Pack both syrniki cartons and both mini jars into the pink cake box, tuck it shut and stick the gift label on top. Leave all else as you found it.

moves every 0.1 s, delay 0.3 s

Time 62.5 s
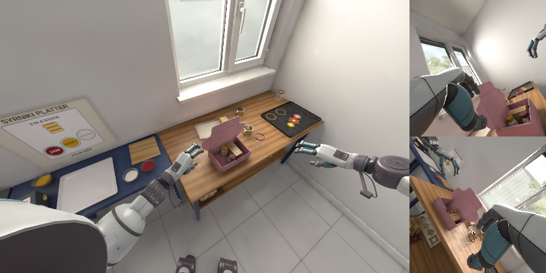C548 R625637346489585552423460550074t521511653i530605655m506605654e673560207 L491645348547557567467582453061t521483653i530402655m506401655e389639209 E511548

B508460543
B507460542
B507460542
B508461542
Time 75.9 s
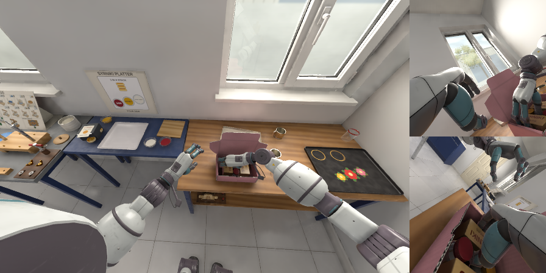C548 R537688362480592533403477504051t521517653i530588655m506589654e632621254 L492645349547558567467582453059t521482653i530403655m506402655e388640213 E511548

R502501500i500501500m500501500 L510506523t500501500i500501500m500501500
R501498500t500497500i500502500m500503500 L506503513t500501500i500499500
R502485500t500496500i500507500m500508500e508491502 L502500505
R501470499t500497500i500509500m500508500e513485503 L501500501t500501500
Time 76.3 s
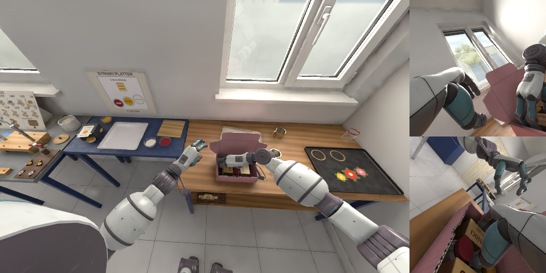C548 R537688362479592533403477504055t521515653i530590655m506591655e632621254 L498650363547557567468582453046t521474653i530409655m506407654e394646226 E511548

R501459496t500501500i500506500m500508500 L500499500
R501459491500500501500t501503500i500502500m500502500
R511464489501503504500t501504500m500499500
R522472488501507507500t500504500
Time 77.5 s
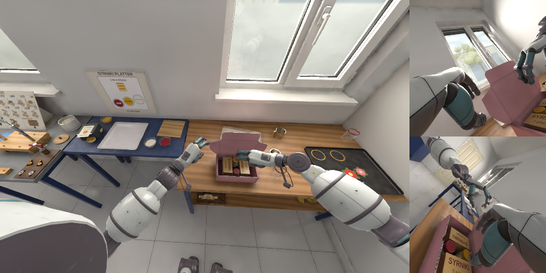C548 R562659352467583544416452527061t521517653i530599655m505599655e652607223 L499651366547558567467582453050t521477653i530407655m506407655e394646228 E511548

R545491496503515514500
R544492500503515514500
R543493507503515514500
R540496514503515514500
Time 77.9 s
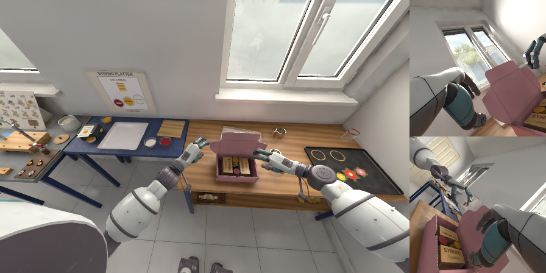C548 R580654349460574555435435540061t521517653i530599655m505599655e648612203 L499651366547558567467582453050t521477653i530407655m506407655e394646228 E511548

R532500521503514513500
R522503525503512511500
R513503521502509507500
R507502512501505504500
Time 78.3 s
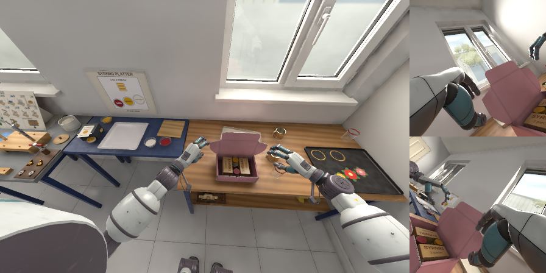C548 R597650354458563566458423548061t521517653i530599655m505599655e638622198 L499651366547558567467582453050t521477653i530407655m506407655e395646228 E511548

hold
R501501501
R500501500500501500500
hold
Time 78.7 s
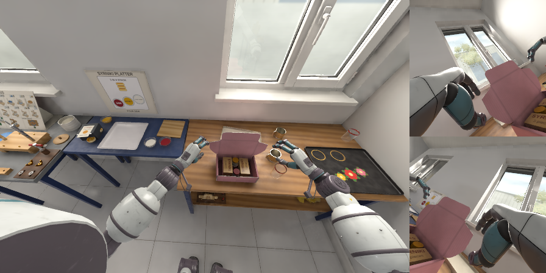C548 R602650361459558571471418550061t521517653i530599655m505599655e633627200 L499651366547558567467582452050t521477653i530407655m506407655e395646228 E511548

R500499504t500501500i500498500m500498500 L501500504
R498495520t500505500i500495500m500495500 L504495519
R496491537i500495500m500495500e502502534 L508491536
R494490545t500501500i500499500m500499500 L511489544
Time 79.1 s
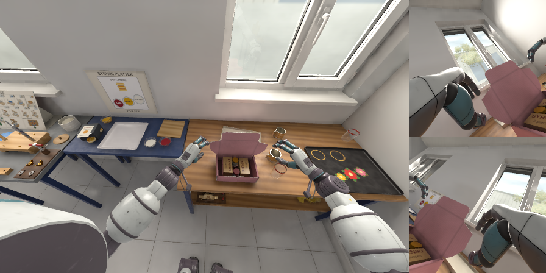C548 R602651361460557571472418550061t521517653i530599655m505599655e633628201 L499651366547558567467582452050t521477653i530407655m506407655e395646228 E511548

R492491542t500505499i500496499m500498499 L512491541
R487494527t499500500i500499500m500499500 L516494526
R482496512t500502500i500497500 L518496510
R484499498t500499500i500501500 L515499496
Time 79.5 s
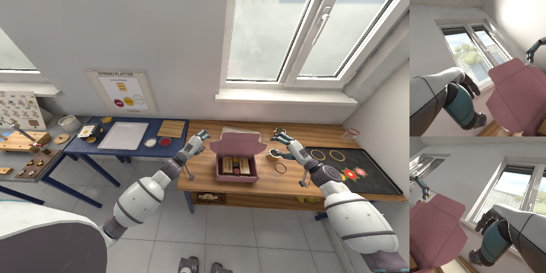C548 R600647376459557571472418550053t522521653i530595655m506595655e634628216 L503647380547557567468582453050t521477653i530407655m506407655e397647246 E511548

R490499491 L510499489
R494502486500500501500 L504502486
R496502484499500502500 L502503484499500498500
R497504483498500503500 L502503483498500496500
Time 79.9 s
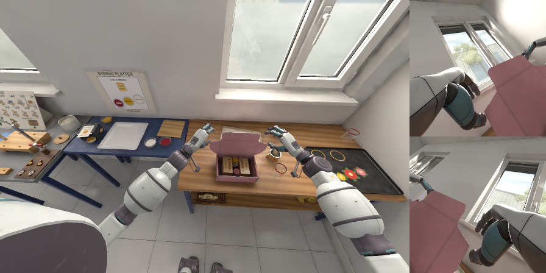C548 R594646381460558571472418550049t521523653i530592655m506593655e634629219 L509646384547558567468582452050t521477653i530407655m506407655e402649249 E511548

R496504484497500505500t501500501 L503504483497500495500
R494505485496499507500 L505505484495500494500t504500501
R491506487495499509500t503500501 L508506486493501492500
R487507491493499510500t505501501 L512506490492501491500t507499501
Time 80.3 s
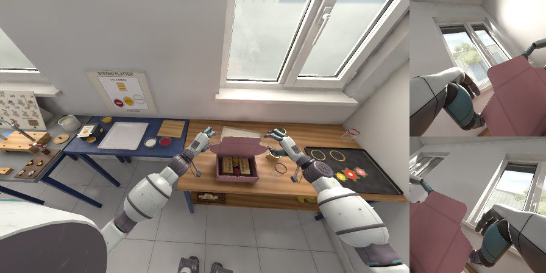C548 R592647374458558570474418552050t519523653i530593654m506593655e634628212 L510647378549557566470582451050t518477653i530407655m506407655e403650242 E511548

R484507495492499511500t507501500 L515506494491500490500
R484506499492499510500 L516506497491501490500t505499500
R483506501493497509500t505500500 L517507498492503492500t504499500
R483504502495492506500e503498515 L516505500495508495500
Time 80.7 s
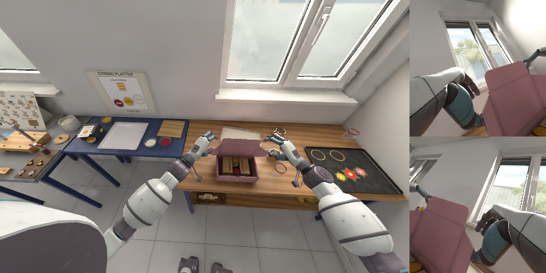C548 R588649369450558564484421559050t519523654i530593654m506593655e636626210 L514649372556558560478579443050t521478654i530407655m506407655e406651239 E511548

R484504501498488503500e504498519 L516504499497512498500
R488505497501486500500e503497517 L511505496500514500500t503501500
R492506492503485498500e502498513 L507507490504515502500
R495505487506485496500 L503505486506515503500t502501500
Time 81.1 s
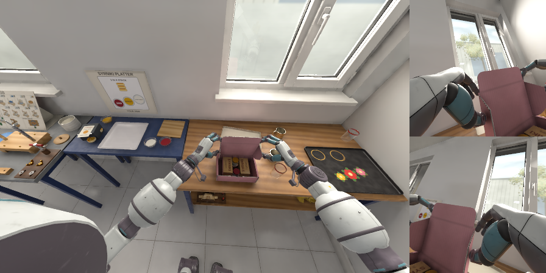C548 R581651369439558555486425564049t522523653i530593654m506593655e637625215 L521651371565557549480576438049t522476653i530407655m506407655e400648249 E511548

R496507485506486496500t502500500 L502508484506514503500t501501500
R497506485507488496500 L502507485507513503500
R497508486507489496500t501500500 L502508485507512503500
R497510486506489497500t501501500 L501509486506511503500
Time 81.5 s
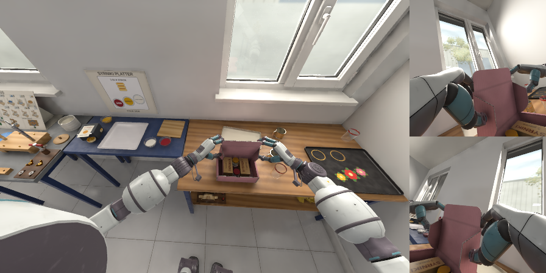C548 R578654364431558544470422555050t523523654i530593654m506593655e638625219 L524654366572558538465578448050t523477653i530407655m506407655e386637263 E511548

R497510486505490497500 L500510486506510502500t500499500
R498511487505491497500 L500511487506510502500
R498512487505491497500t501501500i500498501 L500512487505510502500
R499512489505491498500t501502500 L499513488505509502500i500501499
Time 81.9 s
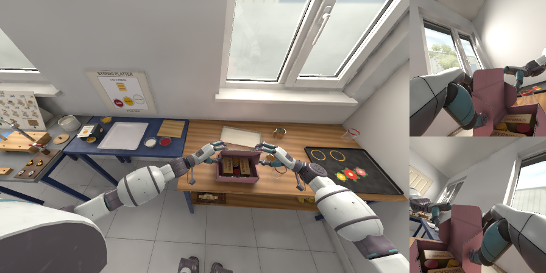C548 R576657357428557539458419541051t522522653i530594654m506593655e637625221 L524657360575557532454581463052t523479653i530406655m506407655e379629271 E511548

R500514490505491498500 L499514490505508502500
R500515491504493498500 L499515491504507502500t501498499i500502499
R501514492503495498500t500502499i500498499 L499514493503505501500e501499504
R500509495 L499509495502503501500i500502500e501501500
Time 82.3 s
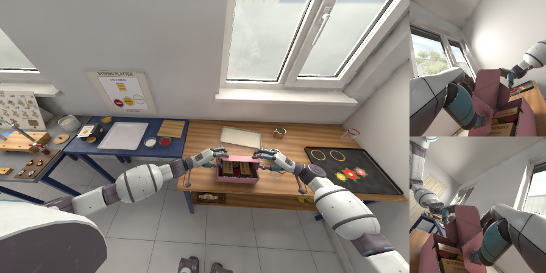C548 R576662352425557534450418528051t522522654i530594655m506593655e636626223 L524662354577557527448582476052t522478653i530406654m506407655e377625276 E511548

R500503498
Rt501502500
Lt500498501
R501499500t501500501i500501500m500502500 L500501499499501501500i500502501
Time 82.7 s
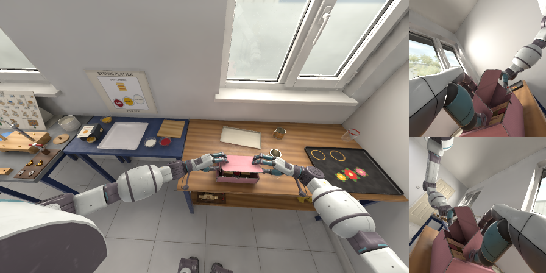C548 R576667349424557532447418522050t521522653i530593655m506593655e635627224 L524667351578557525445582483051t522478653i530406654m506407655e377625277 E511548

R507489500497501501500t501495501i501505500m500506500 L497501496498502507500
R513479500494503503500t502491500i501510500m500509500 L494502493496503514500
R514474502492505503500t501488500i500512500m500511500 L494506491496505516500i500504500
R511475505490506504500t500488500i500511500m500511500 L494511491496506514500
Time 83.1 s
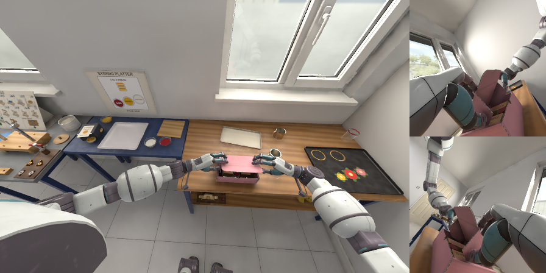C548 R577666349425557532447418523052t521521653i530593655m506594655e636626224 L524667351577559524444581483051t521477653i530406655m506407655e375622280 E511548

R507477508487507504500t499489500i499511500m500511500 L495514492497505509500t500501500i500505499
R504479509485509504500t499489500i500511500m500511500e512486493 L497514493498503505500
R501480509484510504500t499489500i500511500m500511500 L499514494
R499480510484510505500t500488500i500511500m500511500 L499511495i500504499
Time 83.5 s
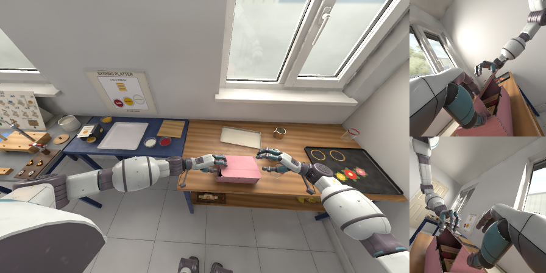C548 R581656351424558529453420537078t522509654i530607655m505607655e642619221 L521671348565574516428567483050t521476654i530406655m506407655e370608293 E511548

R496485511484510505500t500489499i500509500m500511500 L499509496500500501500
R493488512485510504500t500490498i500510499m500511500 L499503498
R490492511485510503500 L497494499
R489495509485511503500 L493488497i501501500
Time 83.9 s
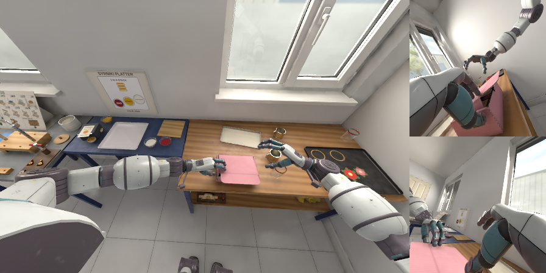C548 R582648355424560525465430562107t521494654i530622655m505621655e649612220 L520677345563576514426565483049t521477654i529408655m506407655e372609293 E511548

R487498509485511503500 L485485495
R485500509485511503500 L476485491
R483501510485511503500 L471487485i500499500
R483502509485511502500e515471522 L472489480499500500500
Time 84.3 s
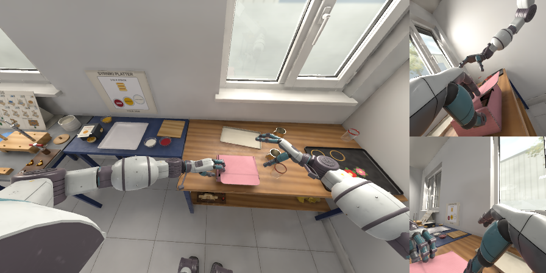C548 R577645359424561522479445581119t521487652i530628654m505630655e654604222 L518674344563577514425564483049t521477654i530409654m506407655e368606292 E511548

R486502507488508502500e513473522 L481492479496501500500i500498500
R490502505492506501500e510475520 L492492482494501500500
R494502505493505501500 L499491484494500500500
R493502505493505501500 L499492483493500500500
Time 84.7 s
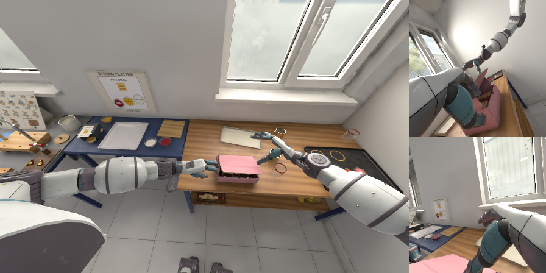C548 R570645363425563520494464593119t521486652i530628654m505630655e660592231 L507668337562577513425564482049t521477654i530408654m506407655e358598285 E511548

R492502504493504501500 L499492482493500500500
R493500504494504500500 L500491485494500500500
R494501503494504500500 L502492484494501500500
R495502503494504500500 L502492485494501500500
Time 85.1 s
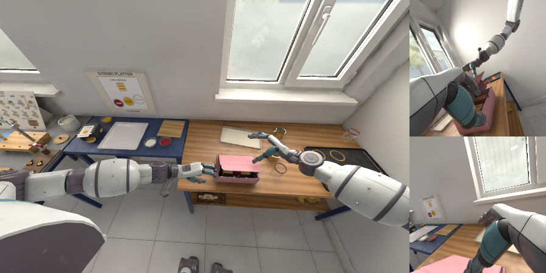C548 R566646365425563519502474596119t521486652i530628654m505630655e663582240 L505665329562578506425562476050t521477654i530407654m506407655e355594284 E511548

R494502504494504501500 L503491484494500501500
R494501504494504501500 L504491485494500501500
R491502505492505501500e497473528 L510490487493500500500
R489502507489506501500e495471533 L516488489492500500500
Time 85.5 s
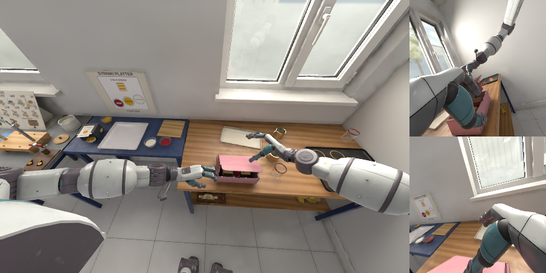C548 R564646367425563518509482598119t521486652i530628654m505630655e664570250 L506661322562578499425559471050t521477654i530407654m506407655e354590285 E511548

R487504508487507501500e492472535 L522487492491501500500
R486506508486509501500e490474536 L530487498490501501500
R485505509485510502500e487476536 L538485503490500501500
R485509508484510502500e486482534 L542486504489500501500
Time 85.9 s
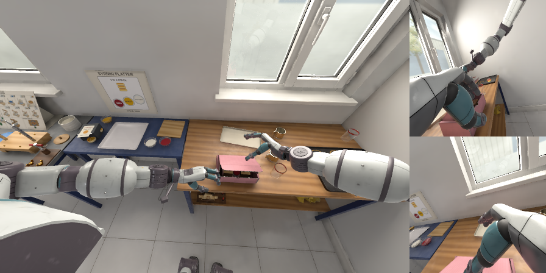C548 R560647369424563516517496598119t521486652i530628654m505630655e662560262 L512657316562578491425556465050t521477654i530407654m506407655e356589292 E511548

R485510508484511502500e485488531 L542485505489500501500
R484514507484511501500e484495529 L542485505490500501500
R483517507485511501500e484503527 L535488504492500501500
R483520506485511501500e484509524 L519494502495500500500
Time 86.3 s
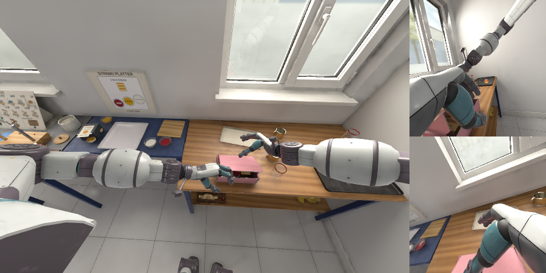C548 R553650372424564513531518593119t521486652i530628654m505630655e657553275 L528651317561576478424549457050t521477654i530407654m506407655e369587310 E511548

R484522505484511501500e482508525
R485520506485511502500e480502527 L499498500
R484522504485511502500e479503526
R486524505485511501500e480512521
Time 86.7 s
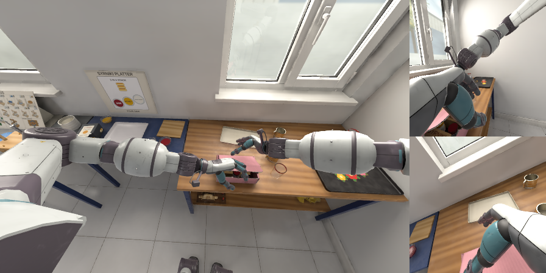C548 R546658375424564511545540580119t521486652i530628654m505630655e649555285 L539647317561574470424543452050t521477654i530407654m506407655e377586318 E511548

R488519505487510501500e484512516
R494511502
hold
R500498500500500499500
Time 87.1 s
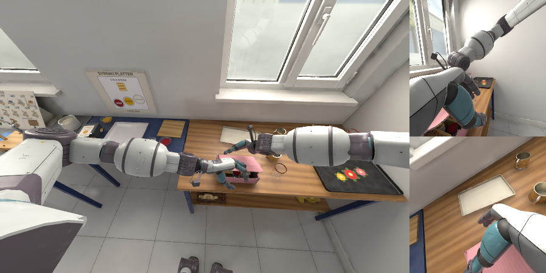C548 R540668377424564509555557561119t521486652i530628654m505630655e642559295 L540646318561574471424544452050t521477654i530407654m506407655e378587318 E511548

hold
hold
hold
hold
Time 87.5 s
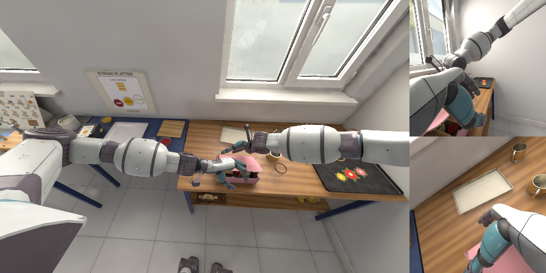C548 R539669378424564509557559557119t521486652i530628654m505630655e641559296 L539646318561574471424544452050t521477654i530407654m506407655e377587318 E511548

hold
hold
R501504493 L501502504
R501508487500499500500 L503504509
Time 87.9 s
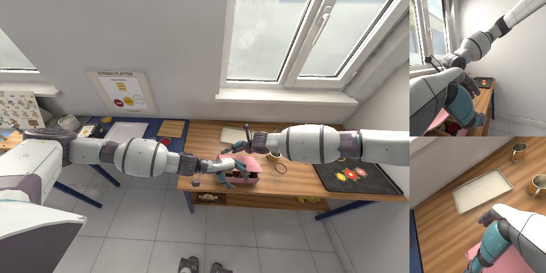C548 R539669377424565509557559557119t521486652i530628654m505630655e641559296 L539646318561574471424544452050t521477654i530407654m506407655e377587318 E511548

R501510483 L504505511
R501508485 L504506510500499500500
R501504490 L502512506
R499501494499501501500 L500520501
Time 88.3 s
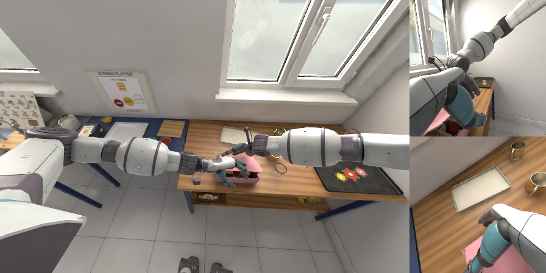C548 R540672373424565508557559557119t521486652i530628654m505630655e642562293 L540648321561574471424544452050t521477654i530407654m506407655e379586319 E511548

R499500497 L499521497501500500500
L499518496502500500500
Rm499497500 L499517497503499500500
L500519498503499501500m498499500
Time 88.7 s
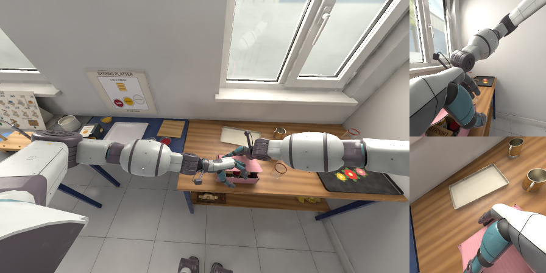C548 R540673370424564508557560557119t521486652i530628654m507632654e644563291 L541654321561574471424544452050t521477654i530407654m507407655e380591317 E511548

Rm498496500 L499526500507499501500
L500530503511499500500
Rm496494501 L500531507515499500500m497496500
Rm495492502 L500525514517498500500
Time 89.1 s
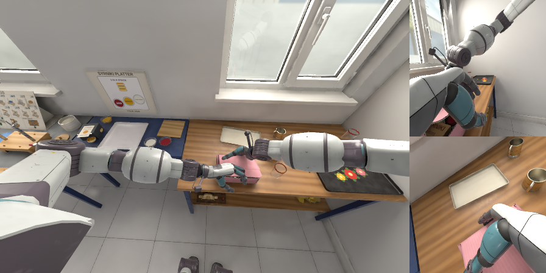C548 R540673371424564508556559558119t521486652i530628654m508634654e644563292 L541662319561575476424548456049t521477654i530407654m508409654e380599313 E511548

Rm495491502 L500521522518497500500m496493501
Rm494488503 L500518528518497500500m496491502
Rm493484504 L501515534518497500500m494489503
Rm493483504 L502511531516498500500m495491502
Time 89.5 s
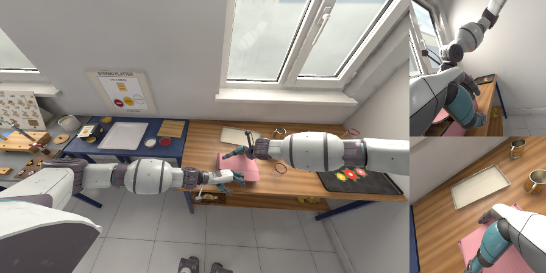C548 R540672372423564507555559560119t521486652i530628654m511639652e644563292 L541672322563578495425559471047t521477654i530407654m508413652e381612301 E511548

R499502495500502499500m495487502 L501508522510498500500
R500503493503499499500t497503501 L501505515
R501505492505496498500t496504501e504506492 L500505507m499497501
R502505492507494498500t495506501e505508490 L500504502500499500500m499499500
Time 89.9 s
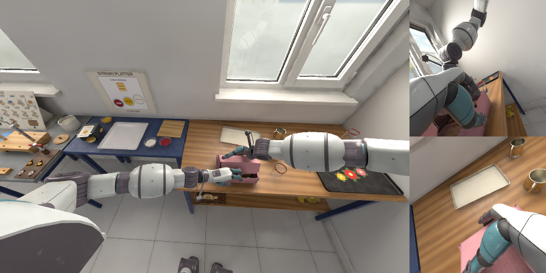C548 R540672370423564508555559559119t524483651i530628654m505628655e644563291 L541678333563577513425564483051t521477654i530407654m504404655e383619295 E511548

R503506492509493498500t494506502m499497500e507511487 L499503500
R504507491510493499500t492506501m500499499e509514484 L499502499m500501500
R504507492510492499500t491505501m500501499 L500500498
R505508492510491499500t489505501m501503500 L500499497m501501500
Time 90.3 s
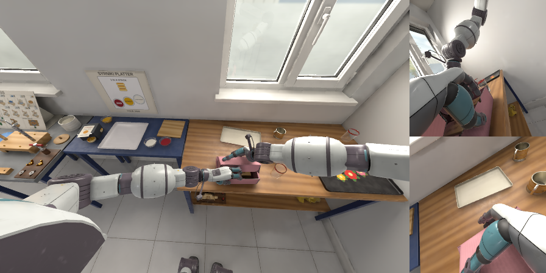C548 R540674368424564508551552569119t527485651i530628654m503623656e646566287 L541680334563577514425564483052t522477654i530407654m504404655e384621294 E511548

R506508493511491498500t487504500m501504500 L499498495
R506509493511491498500t485503500m501504500 L499498493
R504507495508494499500t484502499m501504499 L499498496
Rt485501498
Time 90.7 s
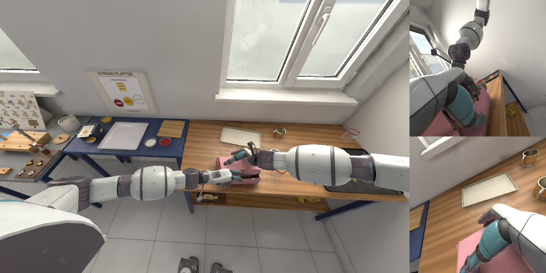C548 R542675365424564508543541580118t528488653i530628654m504626655e649571281 L541680332563577514425564484050t522477654i530407654m506407655e384621292 E511548

Rt488500498m501503499
R501503499
Rt492499499
L500499502
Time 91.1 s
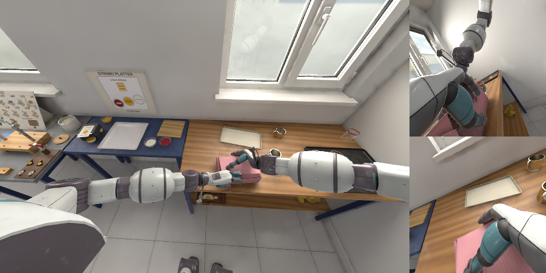C548 R542676364424564508539536585119t519489652i530628654m506630654e650574278 L541680330563577514425564483050t522477654i530407654m506407655e383622291 E511548

Rm500499500
Rt494499499m500499501
hold
Rt495498499 Lm500498500
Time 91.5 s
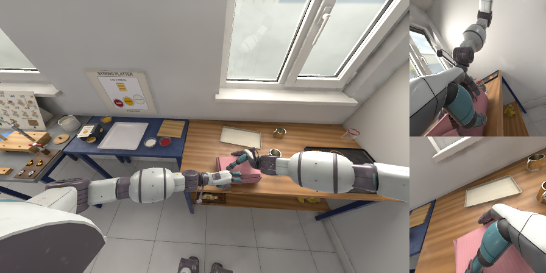C548 R543677364424564508539536585119t518488652i530628654m506631654e650574278 L541680330563577514425564483050t522477654i530407654m506407655e383622291 E511548

R501503499503498499500t500505501i500498500m500497500 L499498501t500497500i499502501m500502500
R503505499508494499500t502509502i500494501m500494500 L498497495t500495500i499504500m500505500
R505508498512490499500t502512501i500492500m500491500 L495495488t500495500i500505500
R507510496514489499500t500513501i500494499m500489500 L491492483t500495500i500506500m500505500
R507508496513490498500m500489500 L486489482t500498500i500502500m500501500
R505506496509494499500i500496499m500489500 L482488483t500492498i500505499m500503499
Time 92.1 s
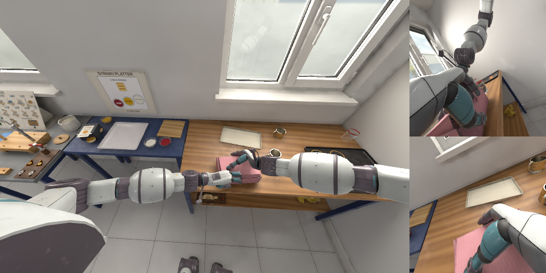C548 R543678364424564508534530589112t522491653i530620656m506626655e651578274 L541679328563577514425564483044t522474654i530410655m506410655e382622289 E511548

R503503500t496504498i500493499m499501500 L479488487t500498500i500502500m500502500
R502499504t495508500i500490500 L475489496501497499500t500496499i500504499m500502499
R503491507t495512500i500489500 L472490507501495498500t499503500i500499500m500500501
R506480508t496514500i500489500m500501500e505480506 L469493520502492498500t500501500i500499500
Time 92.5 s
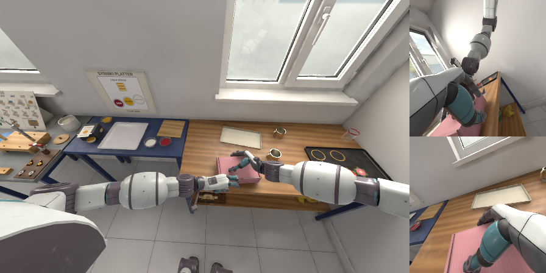C548 R545680363424564508524516596097t527499653i530614655m506618655e652584267 L534675321562577514425564483034t522468653i530415654m506413654e373618284 E511548

R511469507t499511500i500489500 L466495533502490498500
R519461503t499510500i500489500 L465497538502489498500m500501500
R525461498502498499500t500510500i500489500 L465497539503489497500
R528468496507495497500t500509500i500489500 L465497539503489497500
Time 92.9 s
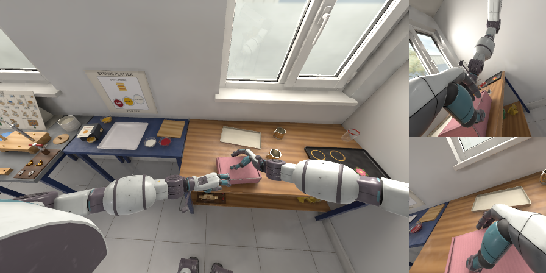C548 R547674365424564509524516596079t522511653i530601655m505620655e654576269 L522671326562575522428566478034t522469653i530415654m506414655e365617271 E511548

R529478495512493496500t500508500i500489500 L465497539503488498500
R530485494515492496500t500508500i500489500 L465496540503488498500
R531490494516493496500t500508500i500489500 L467496538503489498500
R528493494514494497500t500508500i500489500 L472497532503490498500
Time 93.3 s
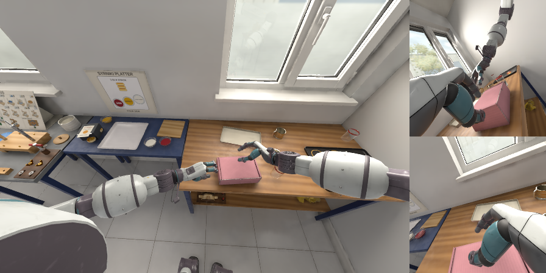C548 R558659365426566510521508598061t522522653i530587655m506620655e662567260 L506669343561572533435570469034t522469653i530415654m506415655e363619260 E511548

R523495495511495498500t500509500i500494500 L477499527502492499500
R520494496510495498500t500509500i500496500 L479498524502493499500
R521495496510495497500t500509500 L479498525502493499500
R521496496510495497500t500509500 L480499524502492498500
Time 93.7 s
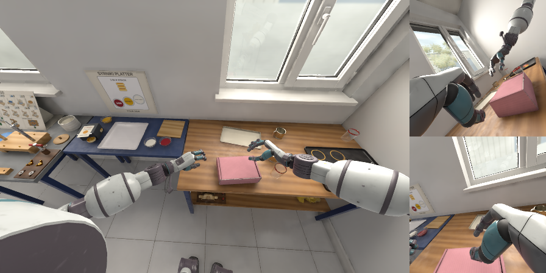C548 R570655363428568517510486598045t522531653i530573655m506620655e665574243 L492667358558569544442572463034t522469653i530415654m506415655e363621253 E511548

R521496495511496498500t500501499i500497499m500498500 L480498524502492498500e511514487
R522495495511495498500t500507497i500492497m500494500 L476498527502492499500e511513489
R525495494512494497500t499500500i500500499m500497500 L471496534503490498500e512513492
R522494497511495497500t499499501i500502501m500496500 L466496539503489498500e514513494
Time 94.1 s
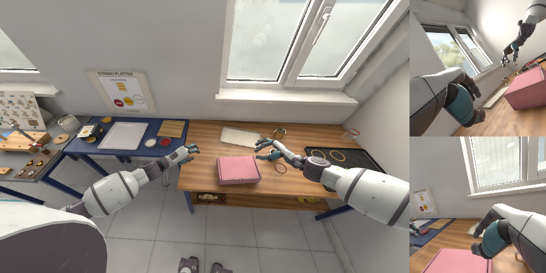C548 R579652361430568521502472596033t522542653i530571655m506620655e665581231 L483666369554566551448575459034t522469653i530415654m506415655e366625249 E511548

R514499497507497499500t500497502m500494500 L465498539502489498500
R507499499504499500500t500501501i500502501m500491500 L466496540503488498500
Rt500503500m500489500 L466497540503488498500
Rm500489500 L466496540503488498500
